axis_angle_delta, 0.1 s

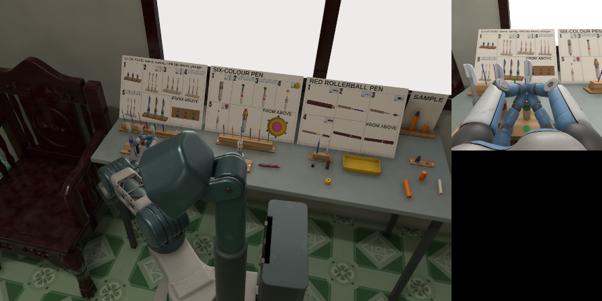R 395 -701 88, -9 -100 0, -70 6 -71, 5, tips 0 -12 156, 12 0 155, 0 12 156, -12 0 156. Base. Camera -105 501 1181, 11 -73 -68, -99 -14 -1

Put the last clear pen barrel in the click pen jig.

position: 0.0 0.6 0.0; rotation: -0.11 0.99 0.00 0.1; gripper: 1.5; thumb: 0.0 -0.9 0.2; index: 0.8 0.0 0.2; middle: 0.0 0.8 0.2; ring: -0.8 0.0 0.2
base: 0.0 0.0 0.0
